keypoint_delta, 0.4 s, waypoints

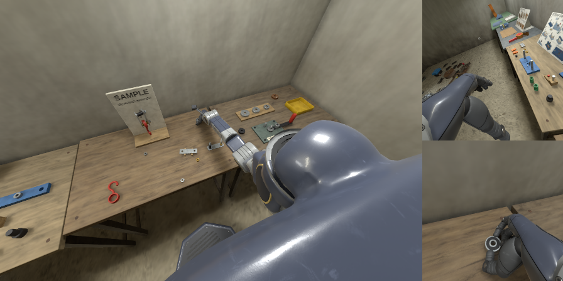R -87 678 682, -53 84 14, 26 0 96, 17, tips 17 24 106, 17 68 107, 7 44 64, -10 40 58, -21 40 52. L -568 293 -110, -21 97 15, 82 9 57, 96, tips 15 12 123, 21 -106 124, 4 -106 125, -13 -107 122, -28 -104 102. Base. Head -36 53. Camera 1507, 0 80 60, 100 0 0

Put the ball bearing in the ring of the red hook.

R449487428505500511496500482t500504498i501495498m500501498r500501499l500501499 L500500499 B500500500
